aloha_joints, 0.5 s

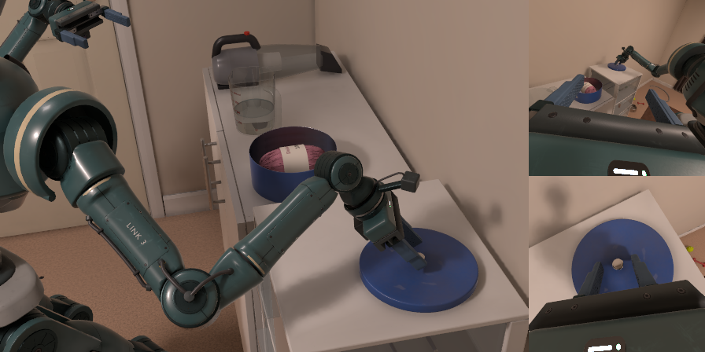R joints -18 54 45 99 -148 84 37, 338 -700 125, 32 -54 -78, -85 -52 2, 50. L joints 41 35 -16 108 121 -73 134, 424 88 337, -6 -100 -7, -100 7 -6, 110. Torso joints 364. Camera -499 -1033 888, 66 50 -56, 58 -81 -6
[0.716, 0.608, -0.275, 1.879, 2.113, -1.269, 2.332, 1.00, -0.314, 0.948, 0.779, 1.736, -2.583, 1.466, 0.640, 0.46, 0.364]

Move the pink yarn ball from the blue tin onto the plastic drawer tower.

[0.716, 0.608, -0.275, 1.878, 2.113, -1.269, 2.332, 1.00, -0.234, 1.012, 0.622, 1.952, -2.560, 1.643, 0.835, 0.64, 0.364]
